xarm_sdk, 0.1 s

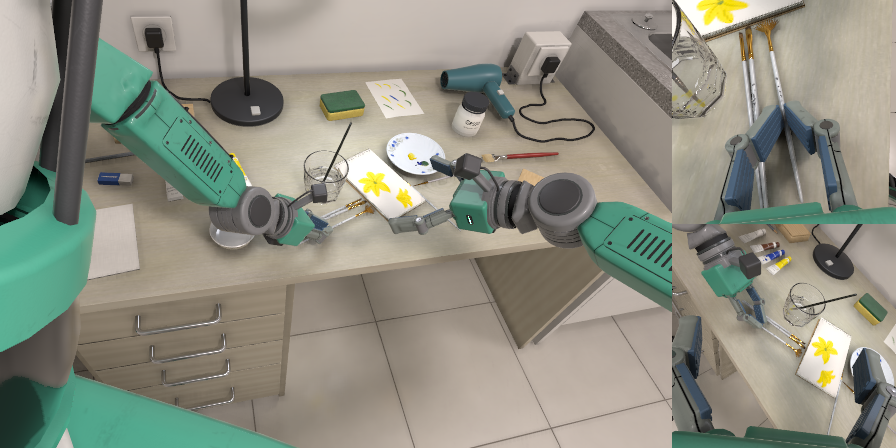R 552 -200 201, 33 80 -50, 94 -29 15, 116. L 581 -69 17, 55 -50 -67, -68 -73 0, 4. Camera 52 -146 704, 62 6 -78, 25 -96 12
right.set_servo_cartesian([551.9, -199.5, 200.8, 163.0, -58.5, 87.5])
right.set_gripper_position(850)
left.set_servo_cartesian([581.4, -69.2, 17.4, -179.6, -48.1, -43.0])
left.set_gripper_position(33)

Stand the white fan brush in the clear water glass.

right.set_servo_cartesian([552.0, -199.5, 201.1, 163.0, -58.5, 87.5])
left.set_servo_cartesian([581.6, -68.9, 35.6, -179.5, -48.1, -43.0])
left.set_gripper_position(0)
